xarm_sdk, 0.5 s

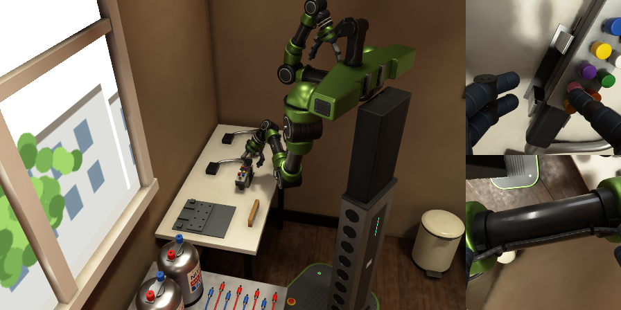R 274 -198 1552, 0 0 -100, 100 0 0, 126, tips 0 -75 146, 12 74 147, -12 74 147. L 537 13 968, 6 7 -100, 64 76 9, 44, tips 0 31 145, 12 -30 146, -12 -30 147. Base. Camera -663 1274 2261, 60 -56 -58, -71 -70 -5
right.set_servo_cartesian([273.7, -197.8, 1551.7, -179.9, 0.0, 90.0])
right.set_gripper_position(850)
right.move_thumb(0.0, -74.8, 145.6)
right.move_index(11.5, 73.6, 146.7)
right.move_middle(-11.5, 73.6, 146.7)
left.set_servo_cartesian([537.0, 13.0, 967.6, 174.7, 0.3, 139.9])
left.set_gripper_position(296)
left.move_thumb(0.0, 31.2, 145.1)
left.move_index(11.5, -29.6, 146.2)
left.move_middle(-11.5, -30.0, 146.6)
base.move(0.0, 0.0, 0.0)

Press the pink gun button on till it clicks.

right.set_servo_cartesian([275.5, -197.9, 1551.0, -179.8, 0.0, 90.0])
left.set_servo_cartesian([536.3, 13.9, 968.7, 175.2, -0.1, 139.9])
left.set_gripper_position(297)
left.move_thumb(0.0, 31.1, 145.6)
left.move_index(11.5, -29.8, 146.2)
left.move_middle(-11.5, -30.2, 146.6)
base.move(-0.1, 0.0, 0.0)
